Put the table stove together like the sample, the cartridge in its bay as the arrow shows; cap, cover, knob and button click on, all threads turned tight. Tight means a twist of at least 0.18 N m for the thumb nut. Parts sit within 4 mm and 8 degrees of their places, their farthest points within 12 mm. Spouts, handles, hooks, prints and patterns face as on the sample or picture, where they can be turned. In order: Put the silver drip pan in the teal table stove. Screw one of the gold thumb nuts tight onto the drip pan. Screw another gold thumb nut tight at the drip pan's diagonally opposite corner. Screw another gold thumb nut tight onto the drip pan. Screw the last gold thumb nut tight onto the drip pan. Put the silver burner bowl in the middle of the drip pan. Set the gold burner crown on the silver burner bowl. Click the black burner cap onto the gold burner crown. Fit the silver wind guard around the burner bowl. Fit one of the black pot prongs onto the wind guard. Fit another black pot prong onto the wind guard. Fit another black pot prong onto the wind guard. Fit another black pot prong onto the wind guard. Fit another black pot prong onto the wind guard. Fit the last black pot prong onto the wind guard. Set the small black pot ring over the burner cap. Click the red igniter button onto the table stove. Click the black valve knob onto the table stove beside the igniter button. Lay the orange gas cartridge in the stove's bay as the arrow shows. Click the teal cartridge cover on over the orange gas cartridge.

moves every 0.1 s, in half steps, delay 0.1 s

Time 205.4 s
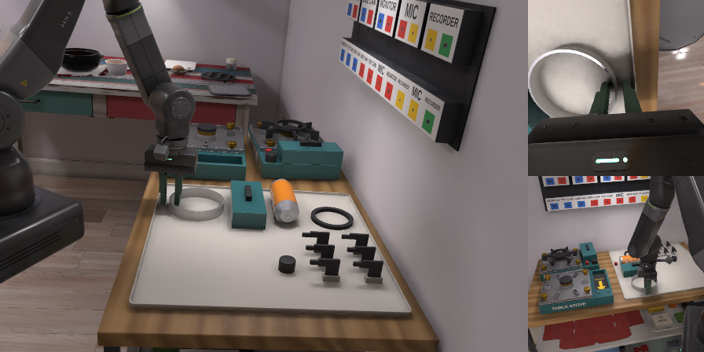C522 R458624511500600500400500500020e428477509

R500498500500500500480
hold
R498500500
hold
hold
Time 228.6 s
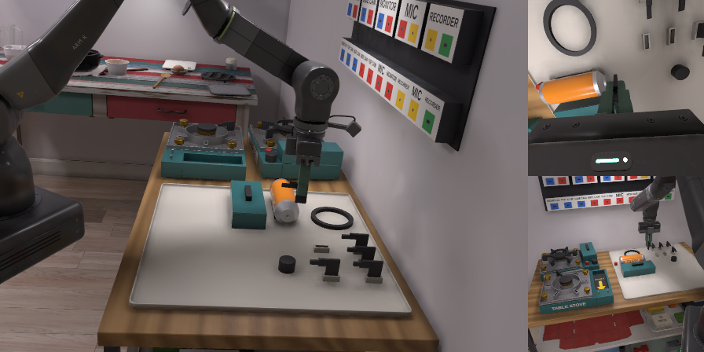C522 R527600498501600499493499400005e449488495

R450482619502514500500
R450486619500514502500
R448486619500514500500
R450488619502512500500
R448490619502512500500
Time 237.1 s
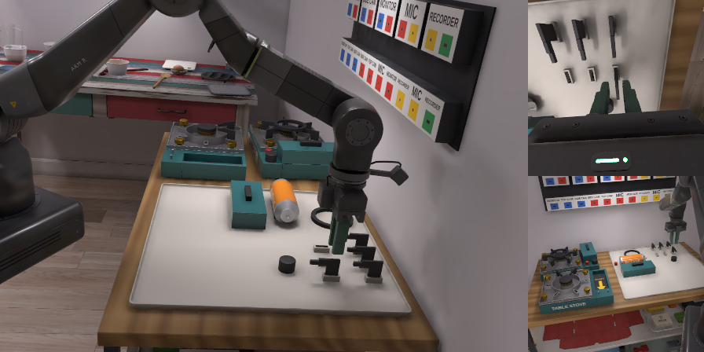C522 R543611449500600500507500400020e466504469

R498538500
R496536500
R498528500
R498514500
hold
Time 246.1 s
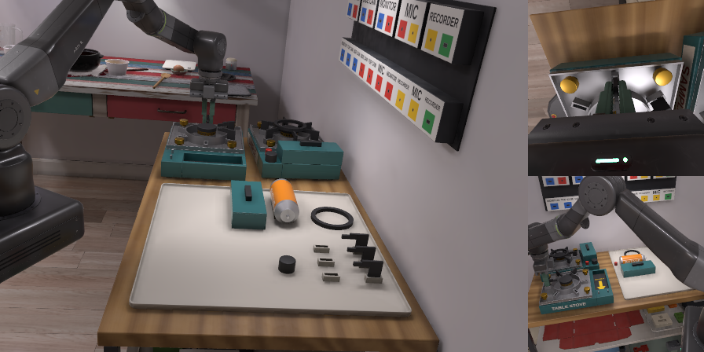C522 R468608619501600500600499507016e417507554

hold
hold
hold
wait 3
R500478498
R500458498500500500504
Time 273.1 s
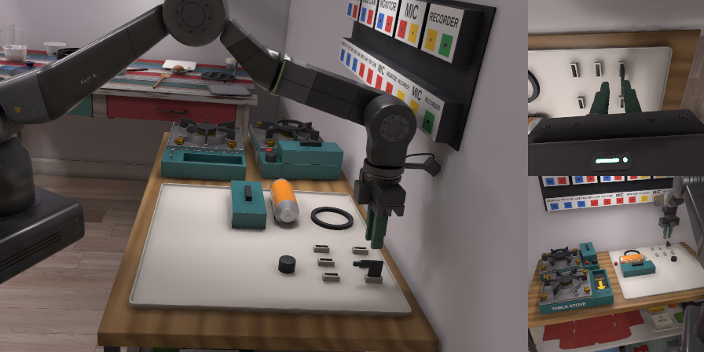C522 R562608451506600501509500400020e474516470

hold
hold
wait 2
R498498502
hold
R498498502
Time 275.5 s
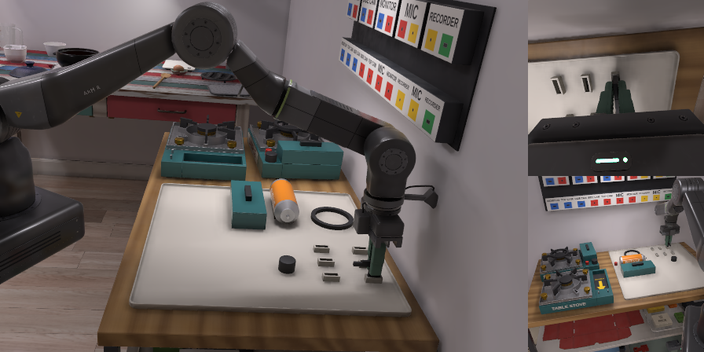C522 R563620450507600501508500400005e477522469

hold
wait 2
R498482500
R496464504500498500500
R485456517500488500500
R472460534498476500500
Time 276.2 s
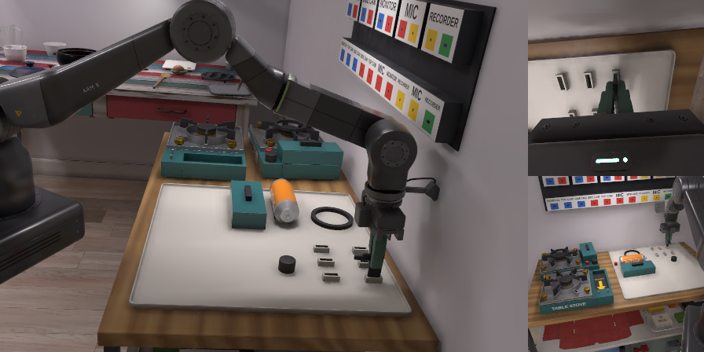C522 R562614452507600501511500401005e475518470

R454462557496458502500
R441464574496444502500
R432470586496436504500
R428474589496434504500
R428478589496432504500
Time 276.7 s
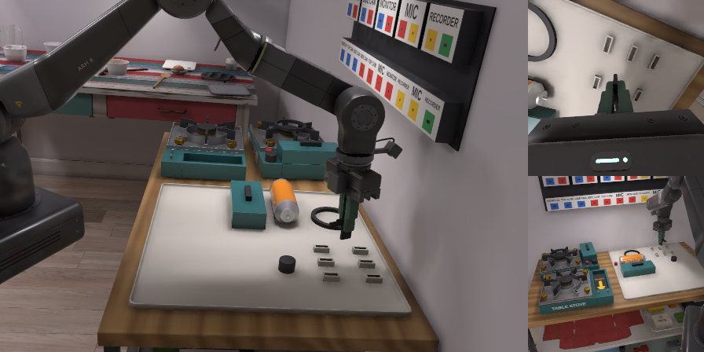C522 R547606471505600500558497419005e464500481

R428478589496432504500
R428480589496432504500
R428482591498432504500
R428484589498430504500
R428486589498430504500
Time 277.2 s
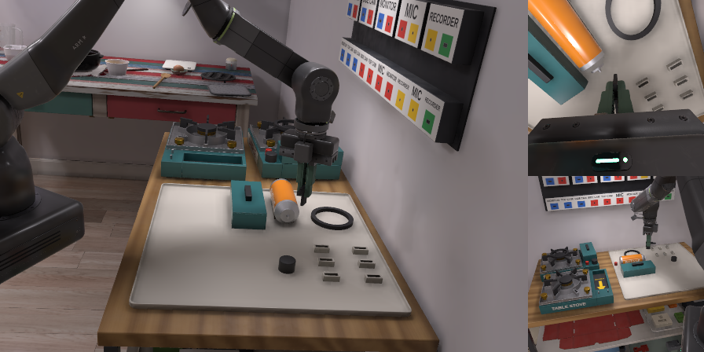C522 R527601496503600499596497471005e450488493

R428488591498432504500
R426488591500432504500
R426488589500432504500
R428488589500432504500
R428490591500430504500
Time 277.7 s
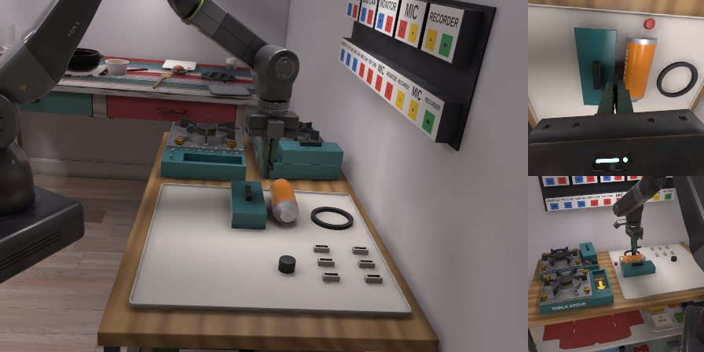C522 R508599520500600498594500534005e438482504

R428490591500430504500
R428492589500432504500
R428492589502432504500
R426492589502432504500
R426494589502432504500
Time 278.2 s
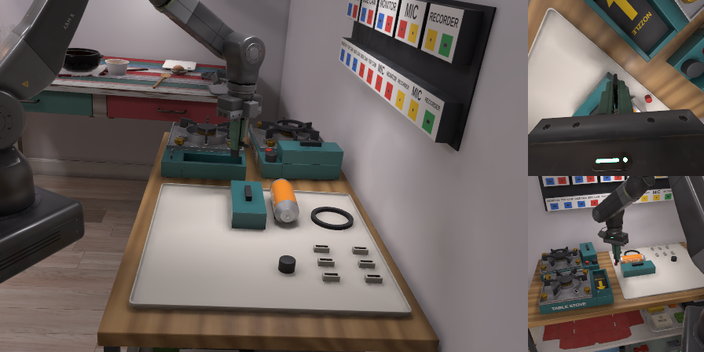C522 R488597545499600497554503584005e426479514

R428496589502430506500
R428496589502430506500
R428498591502432504500
R428500591504432504500
R428502589504432506500
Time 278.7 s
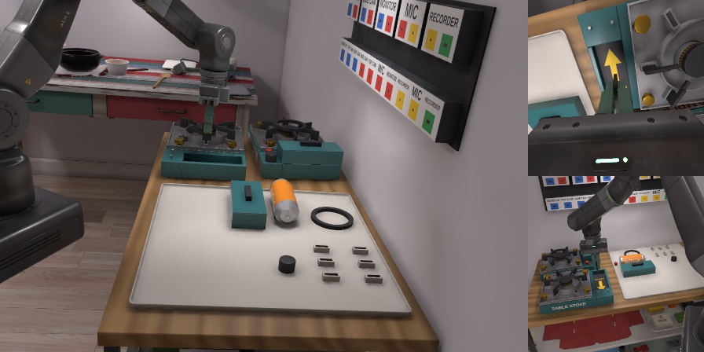C522 R469597569496600496492503600005e416480525

R430504585504434506500
R437510576504440504500
R448514565502450504500
R465516542502468502500
R482518523502484502500
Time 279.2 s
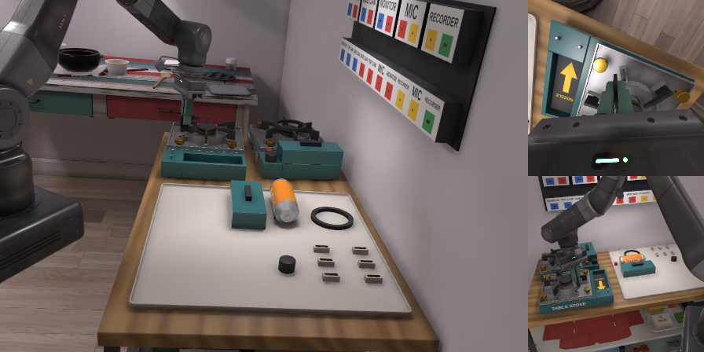C522 R454600588494600495445501584005e410484535

R494510506502494500500
R498504500
hold
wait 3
R500498496
hold
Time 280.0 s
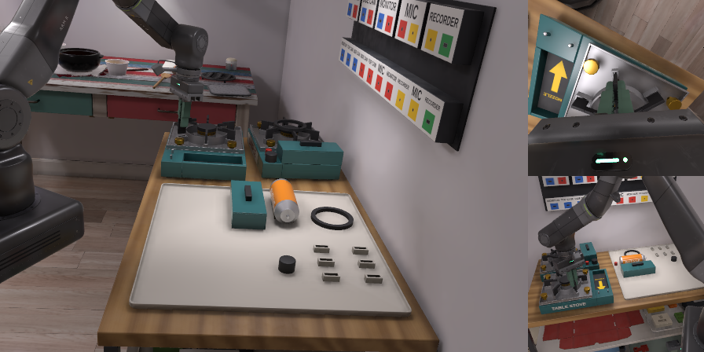C522 R453602589494600496443500582005e410485536

hold
hold
R498502500
R498508500500500502500
R498516498
R500520498
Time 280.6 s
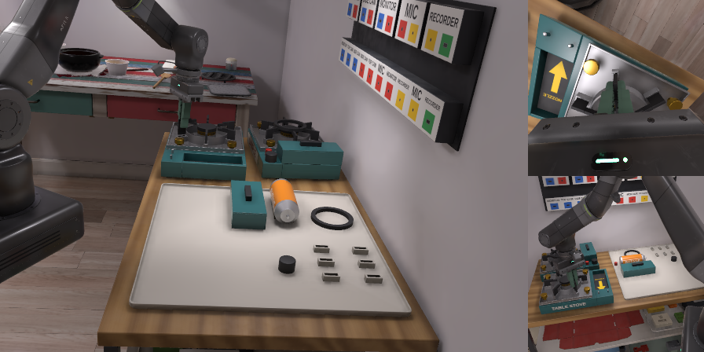C522 R453603589493600496443500582005e411486537

R500520498
R498518498
R498510498
hold
hold
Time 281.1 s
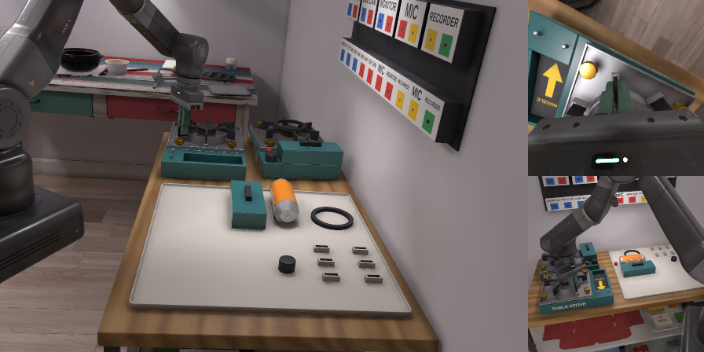C522 R453608589494600496443500582005e412487538

R498500498500500500511
hold
hold
hold
hold
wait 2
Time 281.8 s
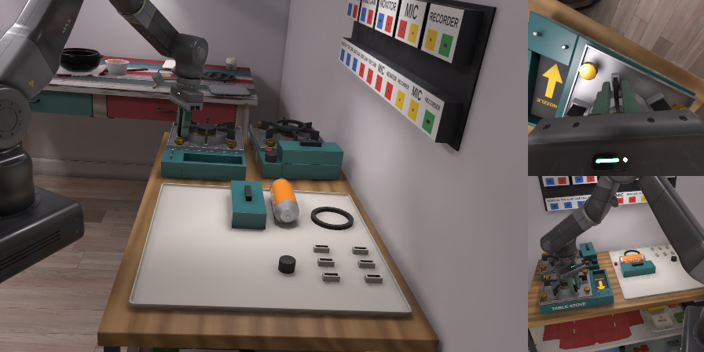C522 R453608589494600496443500582016e412487538

hold
hold
hold
R500478498
R502458498500502500540
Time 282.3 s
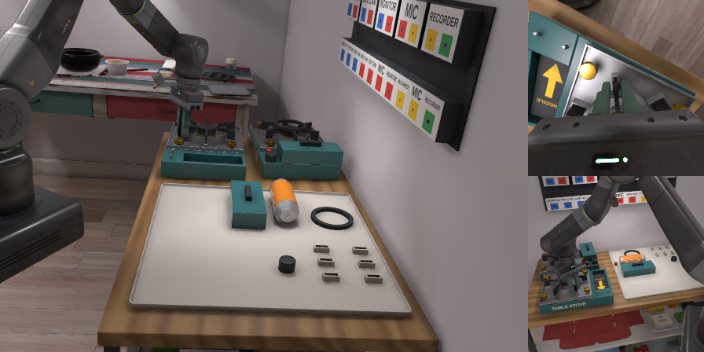C522 R453606589494600496443500582016e411487538

R509452491500504500540
R519458481500508500540
R545468461500520498540
R570476443500532496540
R589486426498538496540
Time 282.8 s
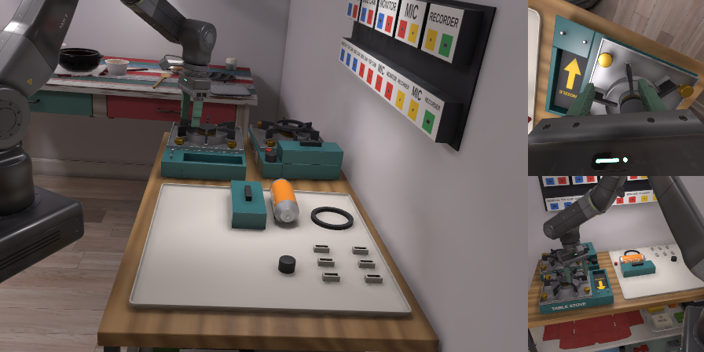C522 R463597581494600497456500590087e414482530

R598492418498542498523
R602498415498544498500
R602502415498546496500
R602504415498546496500
R602506415498544496500
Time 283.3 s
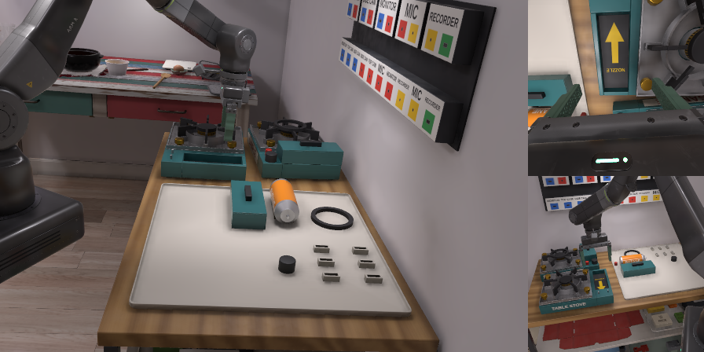C522 R490596559495600498496502600110e429484521

R602508415498544496500
R600512417500544496500
R600514417500544496500
R600518417500544496500
R600520417498544496500
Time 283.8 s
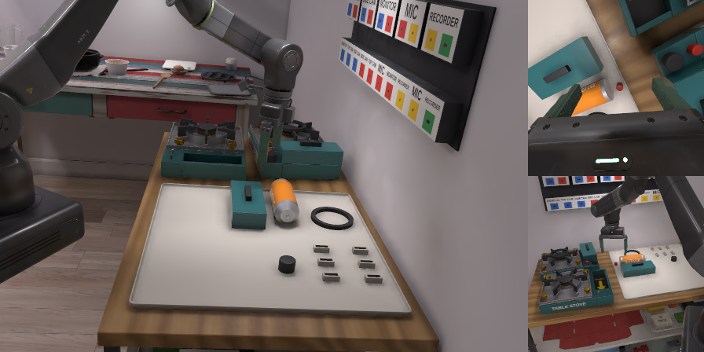C522 R519600537497600499537502593110e446492512

R598522416498544496500
R598528418500544496500
R596536420500542496500
R585544428500538496500
R570550441500532498500
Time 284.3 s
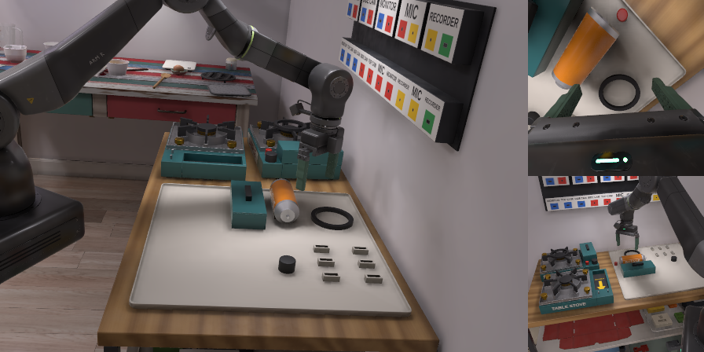C522 R545610516499600500570501572110e464508504

R545546461500520498500
R521536481500510498500
R506518494
R500504498
hold
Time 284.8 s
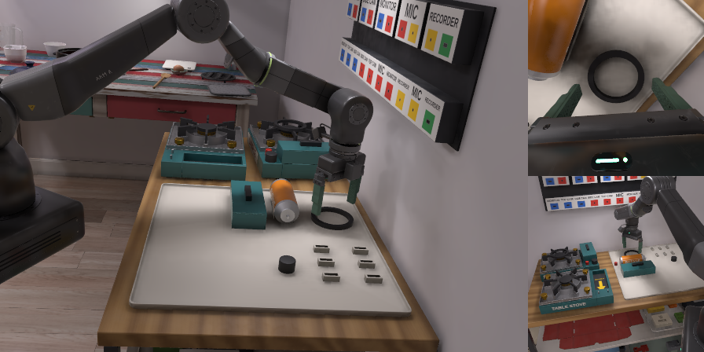C522 R552618510500600500577500564110e470517502

hold
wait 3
R496496502
hold
hold
hold
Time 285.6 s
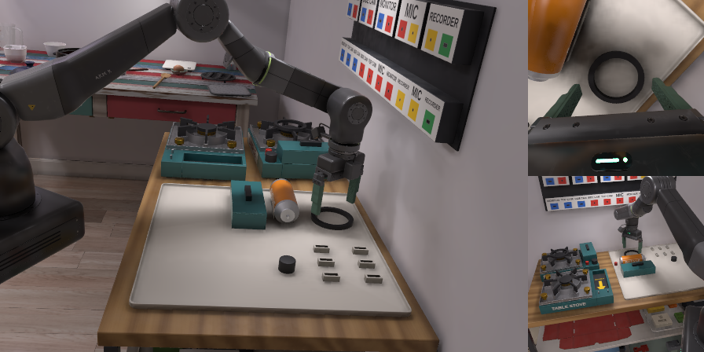C522 R552618511500600500577500564110e470516502

R498512498
R498528498
R498534498
R500528500
R498514500
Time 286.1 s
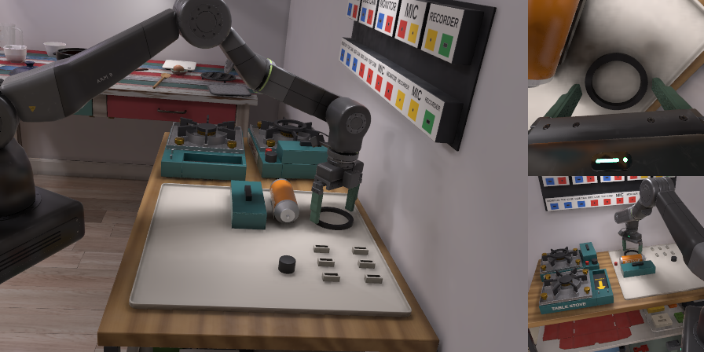C522 R552624510500600500577500564110e471520502

hold
hold
R498498498500500500460
R498498498500500500460
R498498500500500500460
hold
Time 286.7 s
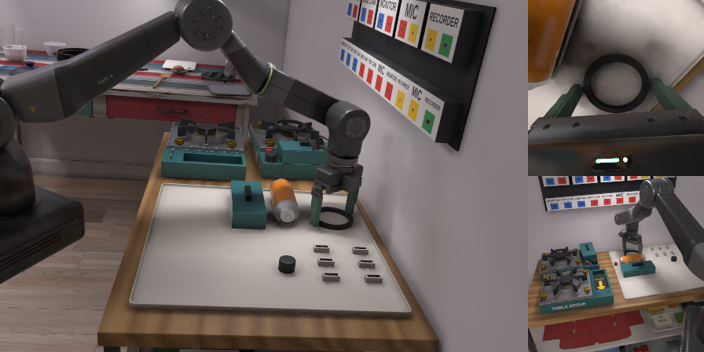C522 R552625510500600500577500564108e471520502

R498498500500500500460
R498498498500500500490
R498498498500500500490
R498498500500500500490
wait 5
R496476502
R489454507
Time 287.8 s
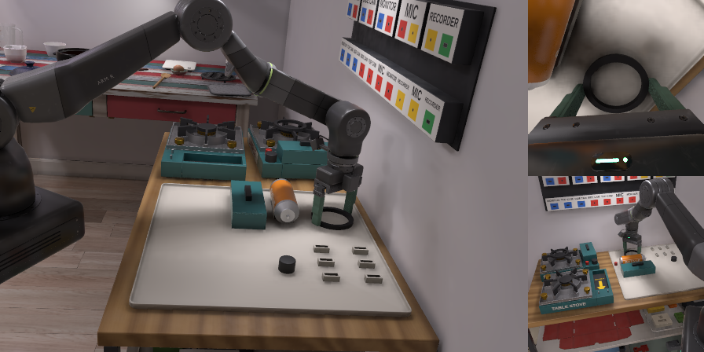C522 R552623511499600500577501564098e471519502

R474432524500498498500
R457422545
R437422568500494500500
R422434581500492502500
R416448589500492500500
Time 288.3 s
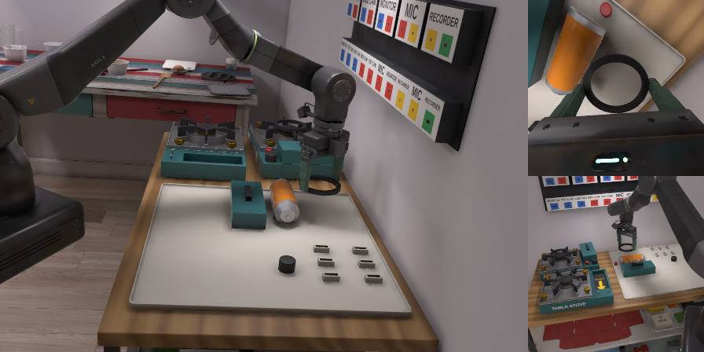C522 R539605524500600500574500567098e459503508

R414458592500492500500
R411466596502492500500
R409472596502492502500
R409476596500492502500
R409480596500492500500
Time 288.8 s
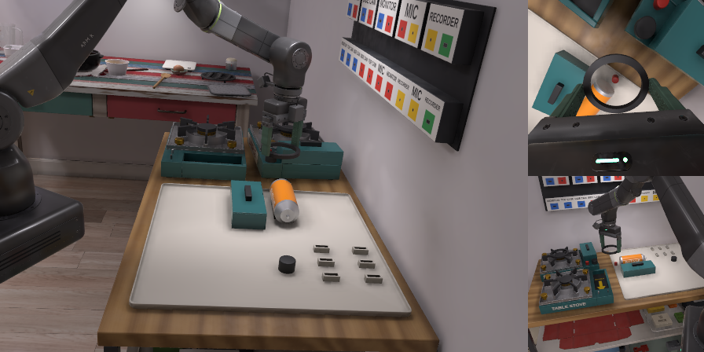C522 R515597550500600500569500572098e442491518

R409486598500492500500
R409488598502492500500
R409492598500492500500
R409492596500492500500
R407496596500492500500
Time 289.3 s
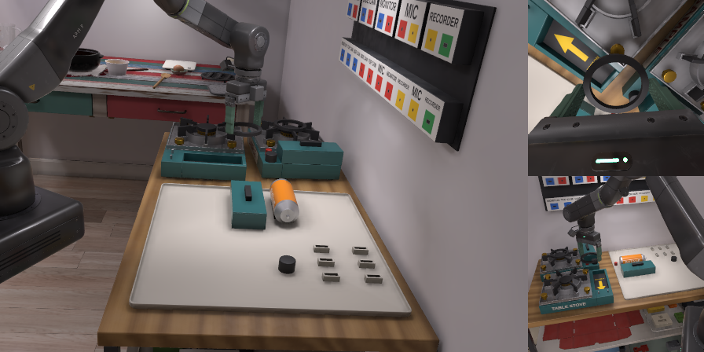C522 R491595577500600499563500577098e427488529

R409502596502492500500
R416508589502492502500
R429510577500494502500
R448512555500496500500
R470514532
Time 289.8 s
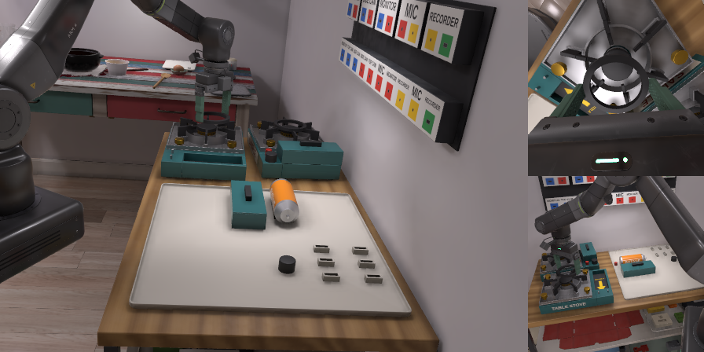C522 R471597598500600499558501581098e417491539

R487508511502498500500
R496502502
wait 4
R500498498
hold
hold
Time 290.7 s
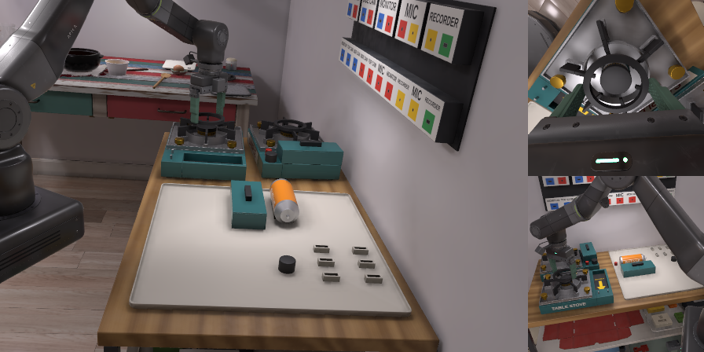C522 R469599600500600500558500582098e417491540

hold
R498506498
R498514498
R498516498
R500514498
R500508498
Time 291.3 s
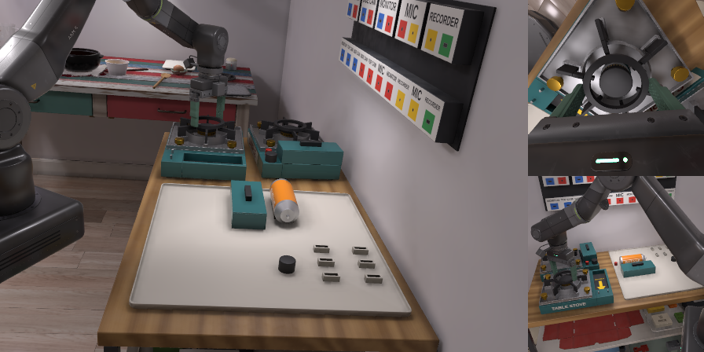C522 R469602600500600500558500582098e417493541

hold
hold
R498500498500500500510
hold
hold
hold
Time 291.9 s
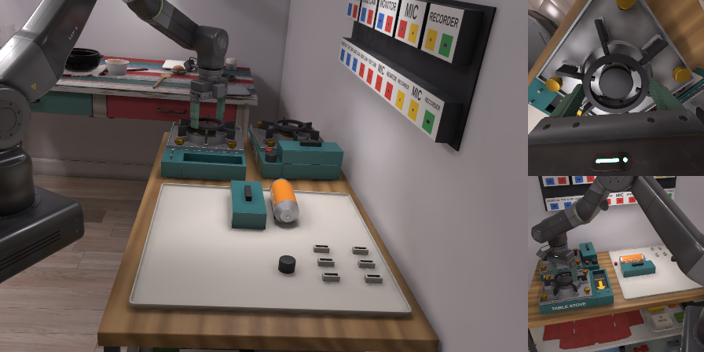C522 R469602600500600500558500582098e418493542

hold
hold
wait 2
R500482498
R504466494500502500460
R518462477500510500460
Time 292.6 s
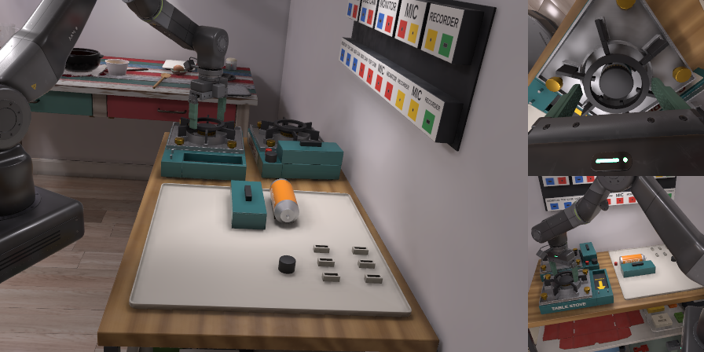C522 R469600600500600500558500582108e417492540

R535470456500518500460
R557478434500526500500
R574486417500532500460
R580496407500536500460
R583502405500538498464
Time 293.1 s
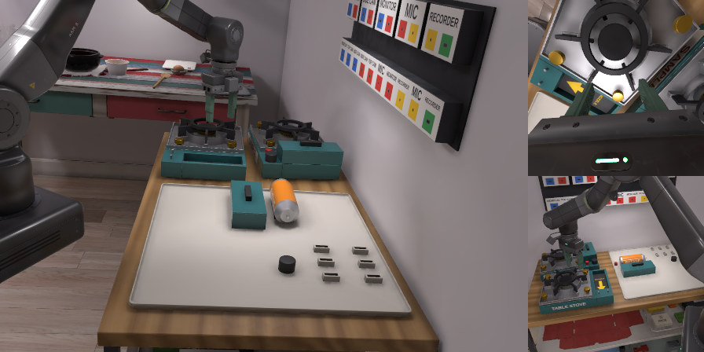C522 R484594584500600500574500567068e425488531

R583508405500538498500
R582514407500538500500
R580520407500538500500
R580526407498538500500
R578534409498536500500
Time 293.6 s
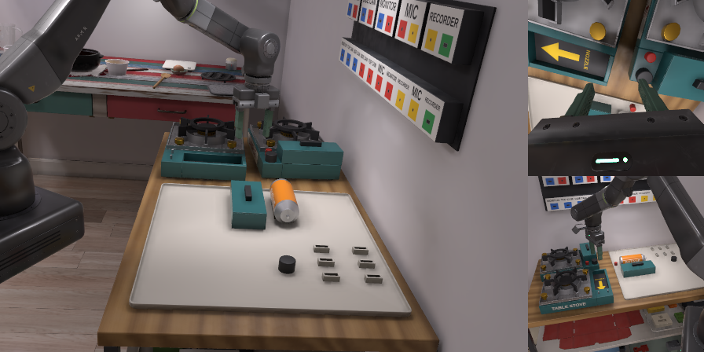C522 R506598559500600500593500536068e439491521

R576540415500534498500
R563550424500530498500
R550554439500524498500
R531550464500514500500
R513536485500506500500
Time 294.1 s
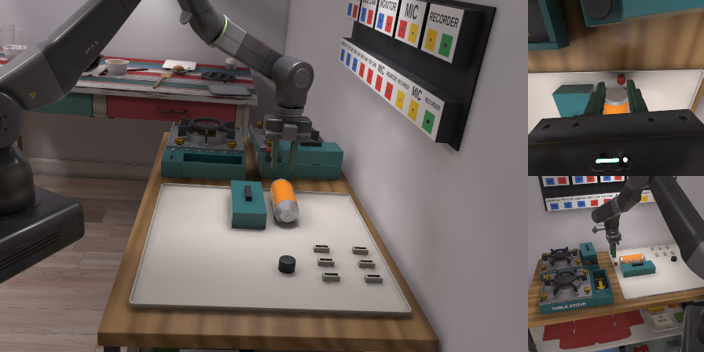C522 R524612540500600500600500510032e453501516

R502518496
R498504498
hold
hold
hold
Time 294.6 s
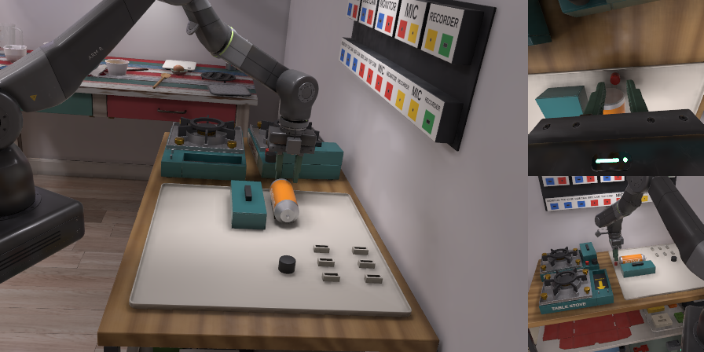C522 R525615539500600500600500509032e454502516

hold
R496498500
R496496502
R496496502
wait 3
R498518498
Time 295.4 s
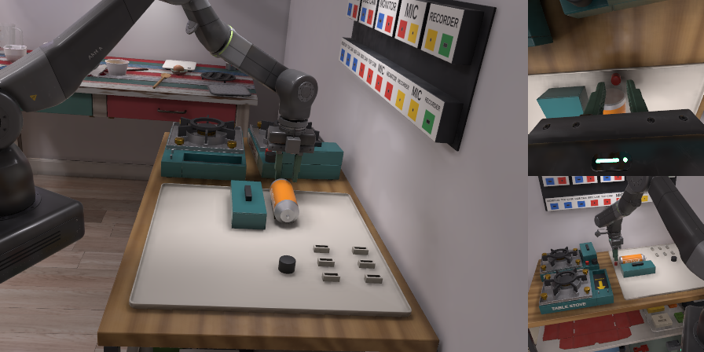C522 R525615539500600500600500509032e453502516

R496536496
R496542496
R498534498
R498520500
hold
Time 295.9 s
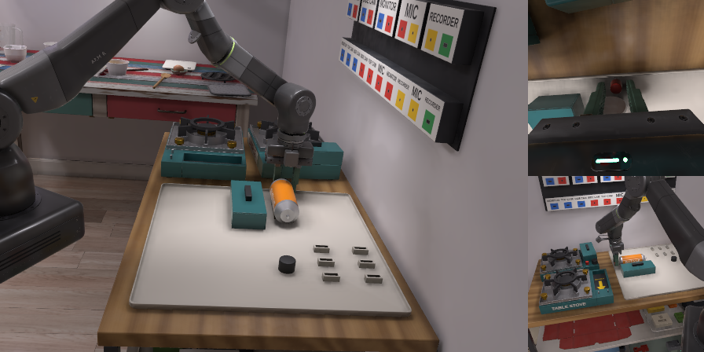C522 R525624538499600500600501509032e456507518

hold
R498498500500500498468
R498498500
hold
hold
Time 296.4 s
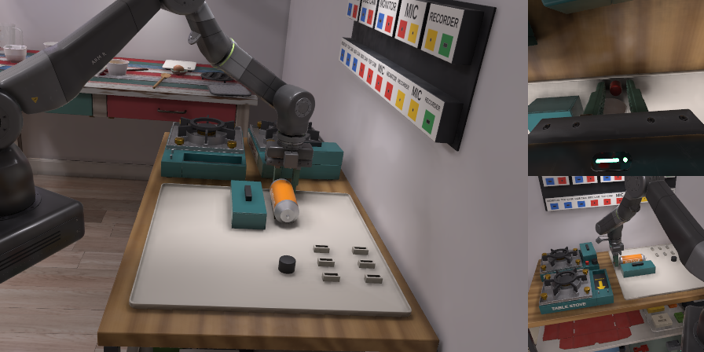C522 R525624539500600500600500509017e456506518

hold
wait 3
R494480500
R486462503
R459448513
R432448523
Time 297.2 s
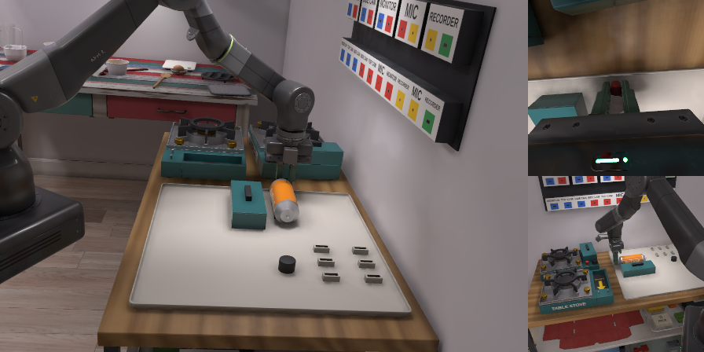C522 R523619539500600500600500508017e452501517

R406450534
R389458541
R379466544
R377472544
R377478544
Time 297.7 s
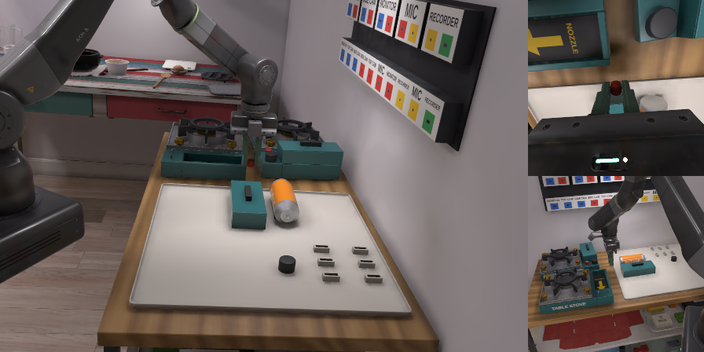C522 R496608549501600500600499509017e432485519

R377482544
R377488544500502502500
R379492544
R389498541
R404506534
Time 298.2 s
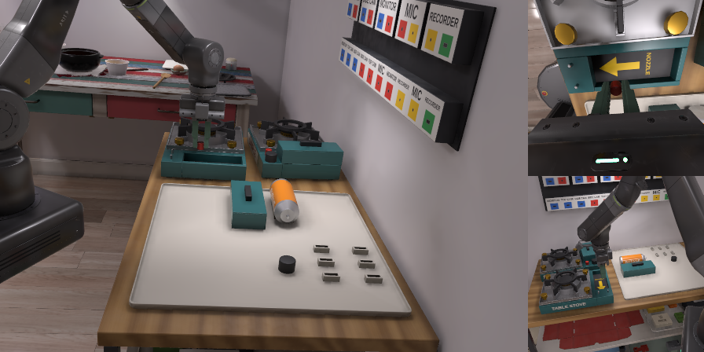C522 R463605561501600500600499508017e413477522

R432512523
R459514513
R482510505
hold
hold
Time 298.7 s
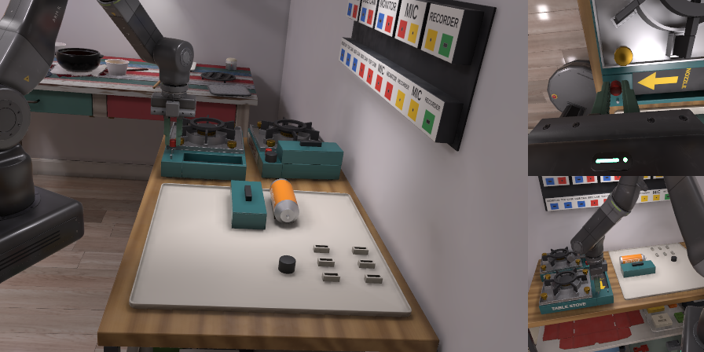C522 R450608565500600500600500508017e408477525

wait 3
R500500498
hold
hold
R500498498
hold
hold
R498504498
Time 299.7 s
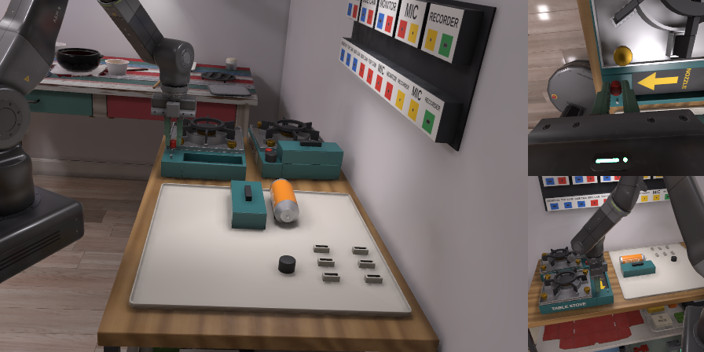C522 R450608565500600500600500508017e409477525

R498510498
R498512498
R498512498
R498512498
R498514498
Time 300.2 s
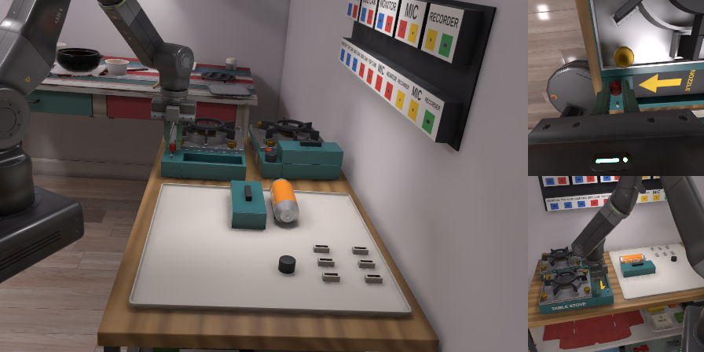C522 R450611565500600500600500508017e410478527

R498514498
R498516500
R500522500
R500528498
hold
